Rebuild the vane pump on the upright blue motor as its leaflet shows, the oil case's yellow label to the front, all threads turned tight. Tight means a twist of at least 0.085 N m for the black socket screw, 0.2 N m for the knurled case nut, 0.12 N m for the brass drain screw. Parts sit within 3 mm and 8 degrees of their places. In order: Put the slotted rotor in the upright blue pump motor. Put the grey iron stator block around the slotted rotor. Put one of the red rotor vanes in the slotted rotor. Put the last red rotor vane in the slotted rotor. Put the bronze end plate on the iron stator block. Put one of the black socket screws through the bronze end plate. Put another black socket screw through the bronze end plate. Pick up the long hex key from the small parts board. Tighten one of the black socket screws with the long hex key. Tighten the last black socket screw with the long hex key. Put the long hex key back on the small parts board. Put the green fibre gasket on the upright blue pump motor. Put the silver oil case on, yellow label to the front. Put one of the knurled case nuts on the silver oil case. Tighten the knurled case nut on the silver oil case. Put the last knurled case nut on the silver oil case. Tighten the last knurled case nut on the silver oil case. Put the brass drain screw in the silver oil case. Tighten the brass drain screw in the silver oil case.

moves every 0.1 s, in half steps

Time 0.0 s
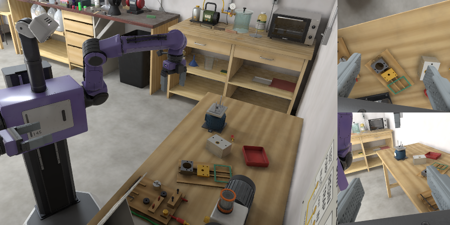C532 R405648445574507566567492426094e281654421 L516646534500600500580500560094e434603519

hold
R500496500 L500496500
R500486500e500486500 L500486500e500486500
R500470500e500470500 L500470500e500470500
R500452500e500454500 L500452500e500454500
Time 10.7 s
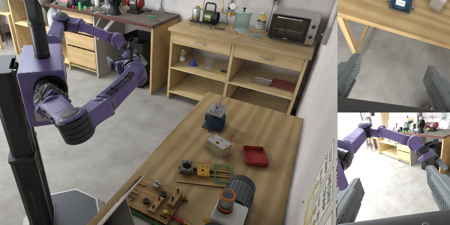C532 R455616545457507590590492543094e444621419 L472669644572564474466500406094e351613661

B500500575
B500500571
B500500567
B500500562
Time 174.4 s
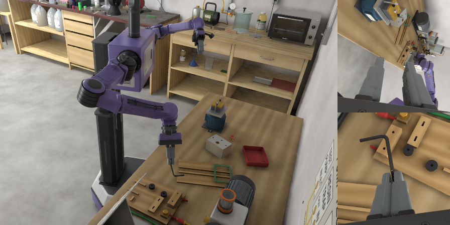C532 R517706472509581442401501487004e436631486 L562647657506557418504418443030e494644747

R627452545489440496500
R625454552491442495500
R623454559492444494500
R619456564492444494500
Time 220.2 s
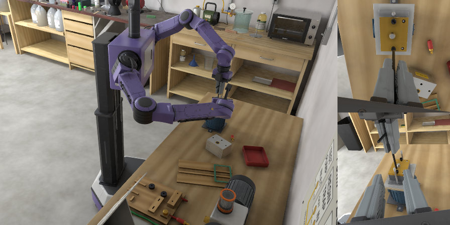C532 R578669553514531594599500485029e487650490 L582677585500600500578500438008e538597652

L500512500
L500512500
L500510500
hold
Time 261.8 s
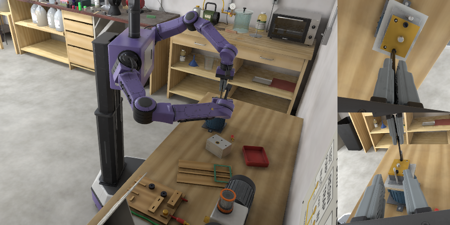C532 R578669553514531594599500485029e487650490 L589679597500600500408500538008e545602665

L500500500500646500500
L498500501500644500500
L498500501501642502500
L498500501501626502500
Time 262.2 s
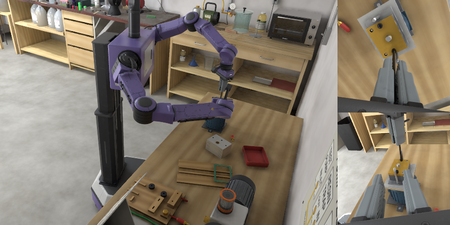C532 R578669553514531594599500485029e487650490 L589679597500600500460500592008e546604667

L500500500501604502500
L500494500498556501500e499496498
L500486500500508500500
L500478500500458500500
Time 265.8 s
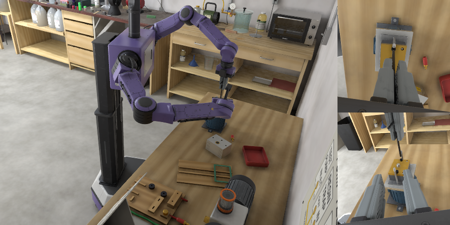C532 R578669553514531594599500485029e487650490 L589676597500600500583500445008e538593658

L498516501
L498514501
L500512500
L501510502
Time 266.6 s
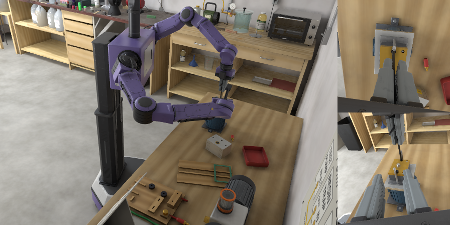C532 R578669553514531594599500485029e487650490 L589679597500600500583500445008e539595658

L500500500502562499500
L500500500501598502500
L500500500501618502500e509510511
L500500500498630501500
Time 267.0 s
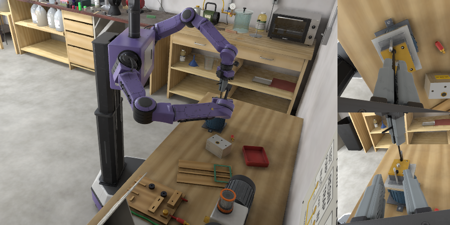C532 R578669553514531594599500485029e487650490 L589679597500600501539501408008e540596659

L500500500498636501500
L498500501498636501500
L500500500500638500500e508510509
L500500500500636500500
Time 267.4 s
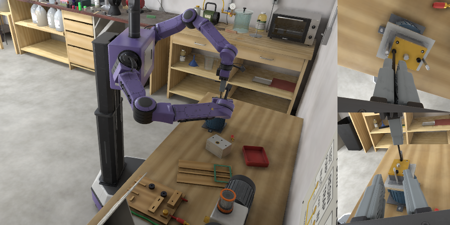C532 R578669553514531594599500485029e487650490 L589679597500600500459500409008e542598662

L500500500500636500500
L500500500498636501500
L498500501498634501500
L498500501498622501500
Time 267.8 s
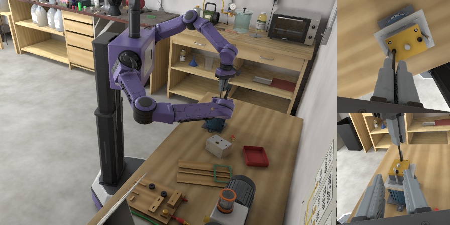C532 R578669553514531594599500485029e487650490 L589679597500600500406500467008e544600664

L498500501500604500500
L500500500500580500500e502502499
L500500500500558500500
L500500500500534500500
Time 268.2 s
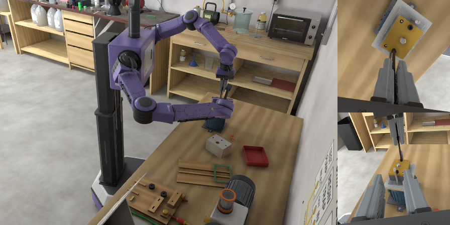C532 R578669553514531594599500485029e487650490 L589679597500600500401500514008e544601665

L500500500500516500500
hold
hold
hold
L500500500500514500500
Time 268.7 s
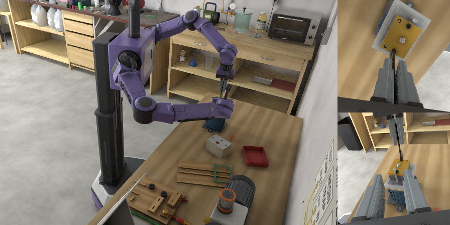C532 R578669553514531594599500485029e487650490 L589679597500600500402500518008e544601665

L500500500500528500500
L500500500500538500500
L500500500500540500500
L500500500500540500500
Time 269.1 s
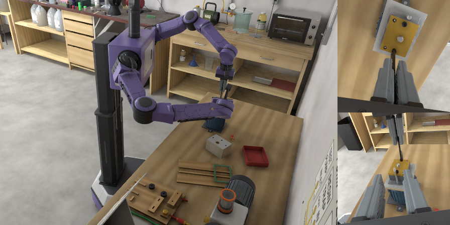C532 R578669553514531594599500485029e487650490 L589679597500600500407500536008e545602665

L500500500500542500500
L500500500500542500500
L500500500500540500500
L500500500500526500500
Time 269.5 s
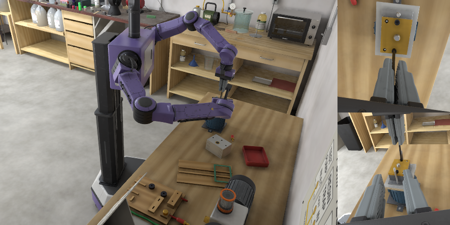C532 R578669553514531594599500485029e487650490 L589679597500600500418500557008e545602665

L498500501500514500500
hold
hold
L500500500
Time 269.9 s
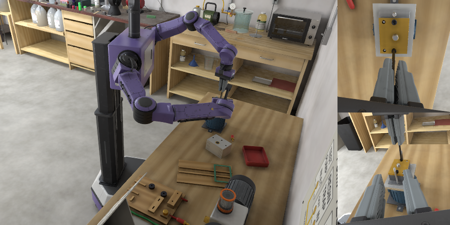C532 R578669553514531594599500485029e487650490 L589679597501600500422500562009e545602666

L500500500501502502500
L500500500501512502500
L500500500500524500500
L500500500498534501500
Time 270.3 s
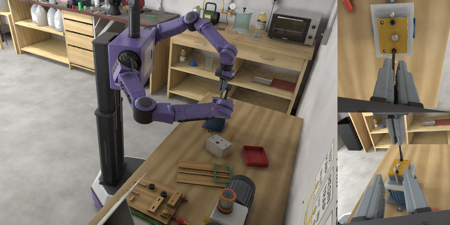C532 R578669553514531594599500485029e487650490 L589679597500600501427500568009e545603665

L498500501498534501500
L498500501498524501500
L498500501500514500500
hold
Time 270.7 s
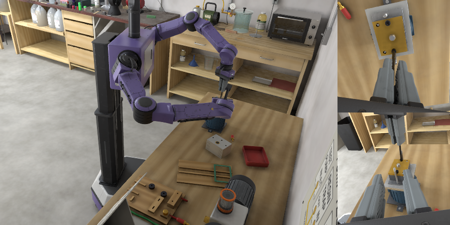C532 R578669553514531594599500485029e487650490 L589679597500600500436500577009e545603666

L500500500
hold
L500500500500498500500
L500500500500488500500
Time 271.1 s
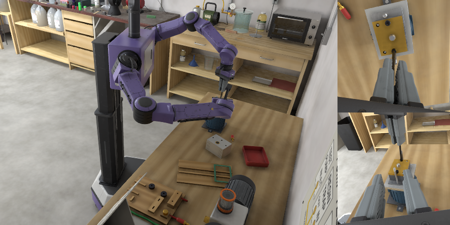C532 R578669553514531594599500485029e487650490 L589679597500600500436500577009e545603666

L500500500500474500500
L500500500500464500500
L498500501500462500500
L498500501500474500500
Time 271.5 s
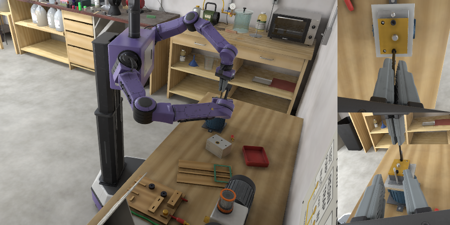C532 R578669553514531594599500485029e487650490 L589679597500600500424500565008e545603666

L498500501500486500500
hold
hold
hold
L500482500
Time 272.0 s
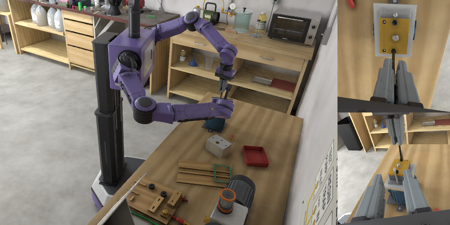C532 R578669553514531594599500485029e487650490 L589679597500600500420500560008e545603666

L500464503500498500500
L494446508501488504500
L486446517503474510500e487474503
L476458528505454519500e488478507
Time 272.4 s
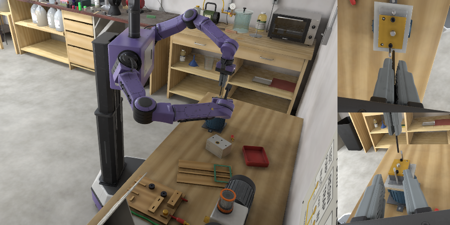C532 R578669553514531594599500485029e487650490 L587671599497600501415496552008e544600667

L470476539508436528500e494486515
L465490545509426532500
L462496548507422533500
L460498546503422534500
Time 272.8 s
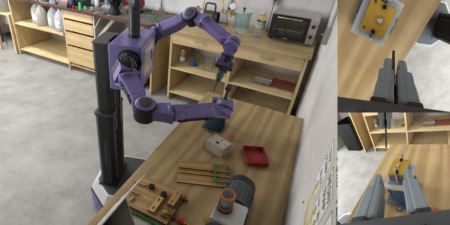C532 R578669553514531594599500485029e487650490 L581669606478598500403478511008e543598671

L461496543500422534500
L464496541497426534500
L467496535494430531500
L475496529492442525500
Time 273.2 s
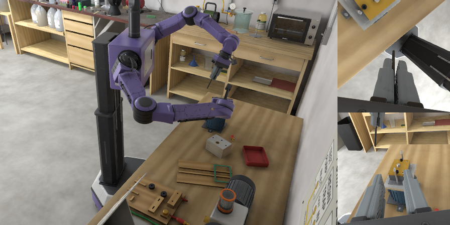C532 R578669553514531594599500485029e487650490 L575668613463592484414460470008e544599683

R498498504 L478496524493452519500e490504563
R494496518498498501500 L481496521491456518500e486504561
R491494539497494500500 L480496522490452519500e481506571
R484490571496490501500 L478496526484440521500e473514596
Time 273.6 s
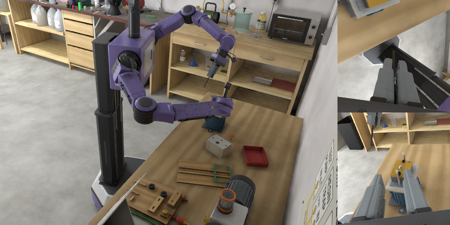C532 R577669557512532594599500487029e487650490 L572668617460586468430449449008e542600695

R480486600494488500500 L476494533480430522500
R475482620493488501500 L476494536476424521500
R472480628492486499500 L475494539471422519500
R469480628492486499500 L477492538470422514500
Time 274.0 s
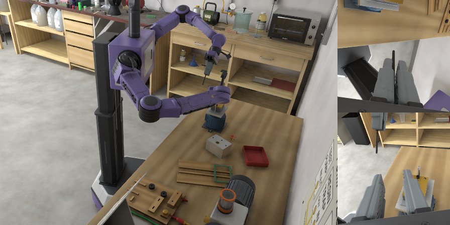C532 R573666578504536593600500495029e492650493 L568667623472575440465434434008e533604716

R471480627493486501500 L480494538470424514500
R472482625493486501500 L483492533471430512500
R472482625493486501500 L486494530475440511500
R475488620493488501500 L490494522480454507500
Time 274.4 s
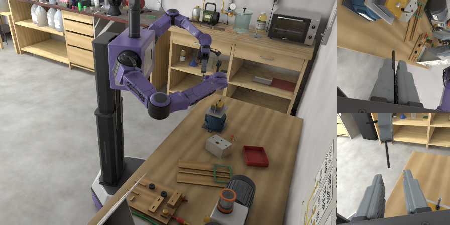C532 R568663597497540592600500503029e502650498 L565666628494563422494422437008e518614735

R477496613494490500500 L493496516487468506500
R481506599497492500500 L496498508493482504500
R487516587
R491524573
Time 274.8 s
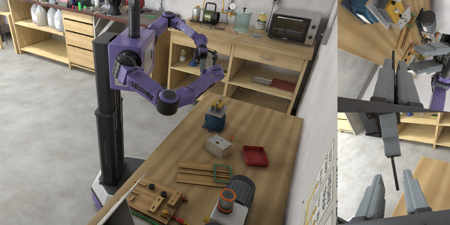C532 R565664617492542590600500509029e510650507 L564665631504558418505418442008e511620741

R493526563
R494524552
R497518539
R499512524
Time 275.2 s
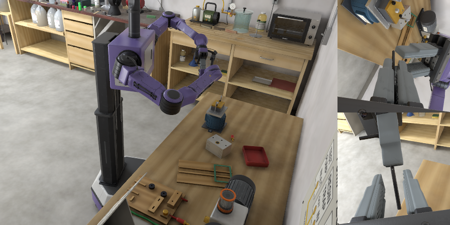C532 R564668626492542590600500509029e514652512 L564665631504558418505418442008e511620741

R499506511500500500471
hold
hold
hold
hold
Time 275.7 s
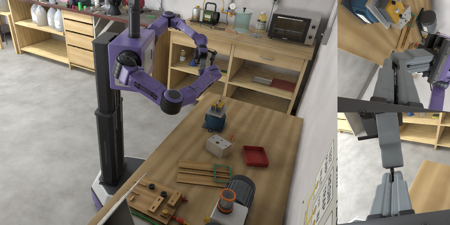C532 R564668627492542590600500509004e515652513 L564666631504558418505418442008e511620741

hold
L500500500499498498522
hold
hold
hold
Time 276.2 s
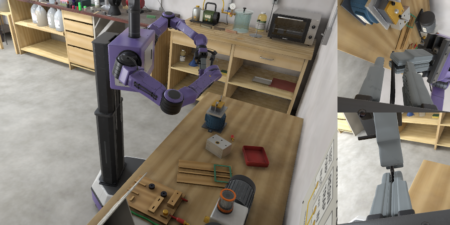C532 R564668627492542590600500509004e515652513 L564666631505557418505418443030e511620741

L500496506
L499488517
L497476534
L496464551
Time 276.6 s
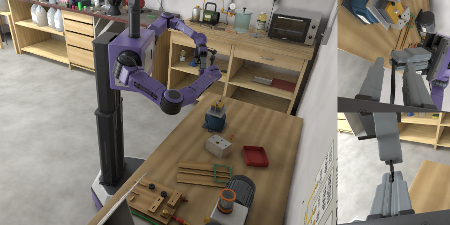C532 R564668627492542590600500509004e515652513 L564664632505557418505418443030e508623742

L495456559
L497454562
R506500492497506500500 L498460554
R520500478497516500500 L499470543
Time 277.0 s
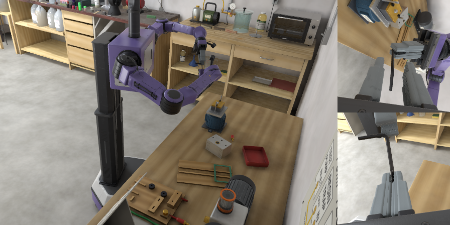C532 R564668627493543590600500508004e515652513 L564656644505557418505418443030e501633746

R544502453494534502500 L496482527
R566502426491552502500 L497490513
R581502403488566502500e455474444
R586502388488572502500e451466442
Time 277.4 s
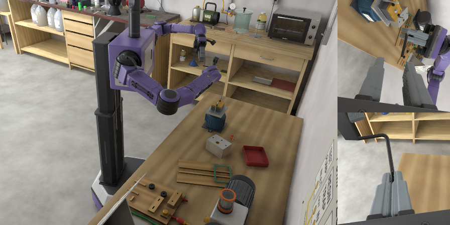C532 R574669616516547587598501481004e510649505 L563654647505557418505418443030e499637747

R581504379490574503500 L500500500
R575504374490574503500
R559506377491568505500
R545504389491560505500
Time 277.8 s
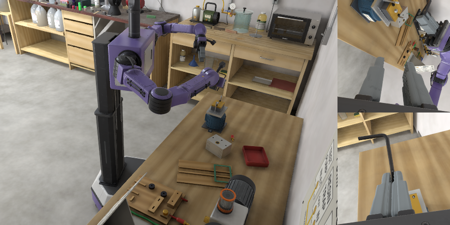C532 R587670595549553569581501442004e501642497 L564654647505557418505418443030e499637747

R531506403494548505500
R523504418494540505500
R519506416495540507500
R516508398495546507500
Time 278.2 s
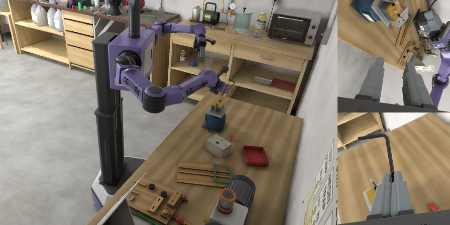C532 R591670581563556554565501424004e496639493 L563654647505557418505418443030e499637747

R511510379495554507500
R502512362494560508500
R491514359495564509500e449496477
R481516356496564511500e444502477
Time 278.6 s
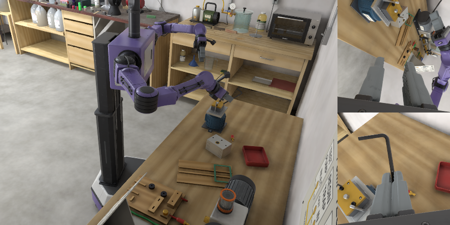C532 R593672557575561526533500406004e487637488 L563654647505557418505418443030e499637747

R471518360498562510500
R462520362498562510500
R452522365498562510500
R442524369499562511500
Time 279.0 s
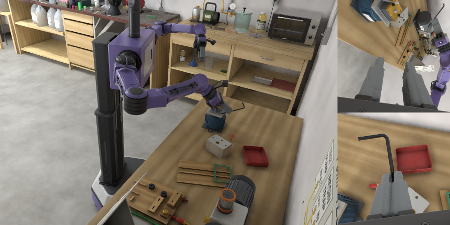C532 R587676533576565497496500400004e477637485 L564654647505557418505418443030e499637747

R433524374501560510500
R425526380503560510500
R416528385503560510500
R410530390503560510500
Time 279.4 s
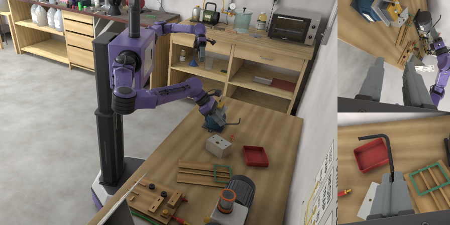C532 R574680511567569473461501408004e466636483 L564654647505557418505418443030e499637747

R405532397503558510500
R399534402505558509500
R393534410505558509500
R387536415506558508500
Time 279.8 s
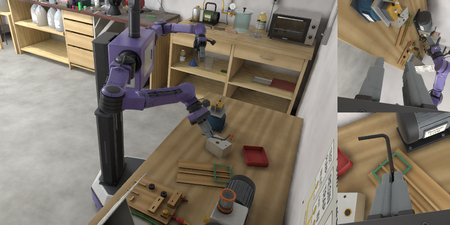C532 R557685494551573454432501427004e455635482 L564654647505557418505418443030e499637747

R383538423508558509500
R380540429509558508500
R378540435509558508500
R376540442508558506500
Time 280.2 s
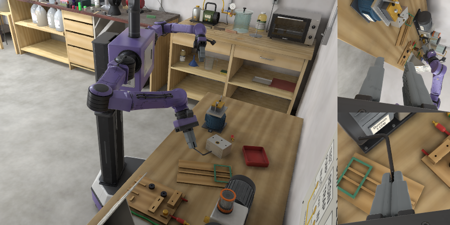C532 R537691481530577444411501454004e443635484 L563654647505557418505418443030e499637747

R373542448509558505500e439486517 Le501500502
R372544453509560505500
R369546459511560504500
R370546466510562502500
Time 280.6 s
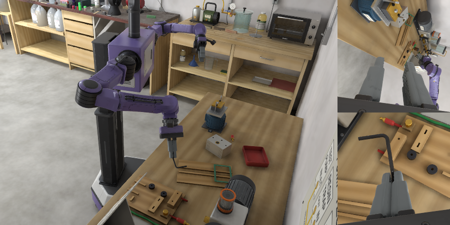C532 R515699472508580441401501488004e432632487 L563654647505557418505418443030e499637747

R367548473511562501500
R368548480510562499500
R372550485510560499500e445488531
R379552487510558499500
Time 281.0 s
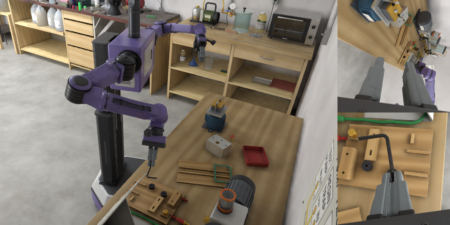C532 R493707468488584447403502525004e421631493 L563654647505557418505418443030e499637747

R400556490508548501500
R428566492507534499500
R459570495503520500500
R482570497
